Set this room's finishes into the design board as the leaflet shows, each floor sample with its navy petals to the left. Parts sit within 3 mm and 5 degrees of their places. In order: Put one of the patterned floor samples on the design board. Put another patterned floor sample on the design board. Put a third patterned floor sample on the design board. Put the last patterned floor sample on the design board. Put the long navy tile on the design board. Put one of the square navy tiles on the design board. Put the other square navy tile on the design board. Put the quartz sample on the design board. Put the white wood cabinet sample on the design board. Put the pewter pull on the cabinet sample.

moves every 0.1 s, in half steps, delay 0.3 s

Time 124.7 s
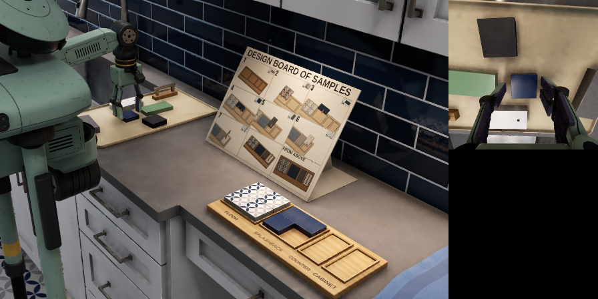C527 R431685670500600500425500433064e361644615

hold
hold
hold
R500500500500500500481
hold
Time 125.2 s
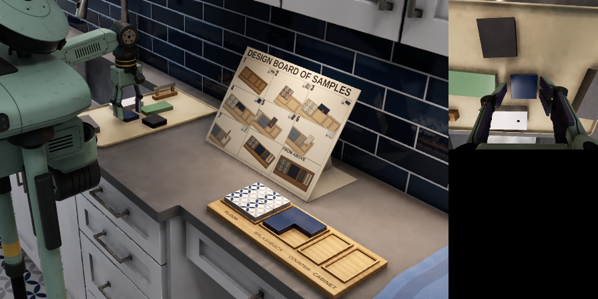C527 R431685670500600500425500433060e361643615

hold
hold
hold
hold
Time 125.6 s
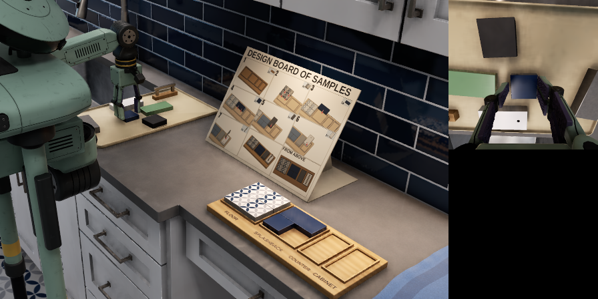C527 R431685670500600500425500433050e361643615

hold
hold
hold
hold
